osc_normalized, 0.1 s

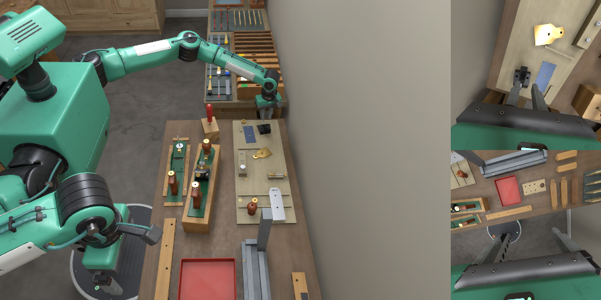R 376 -438 523, 0 0 -100, 0 -100 0, 110. L 749 398 136, 0 0 -100, -97 -23 0, 25. Base. Camera 590 -663 1116, -2 65 -76, 100 2 -1

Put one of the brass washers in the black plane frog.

[0.000, 0.000, 0.000, 0.000, 0.000, 0.000, -1.00, -0.031, -0.147, 0.003, 0.003, -0.003, -0.018, 0.64, 0.000, 0.000, 0.000]
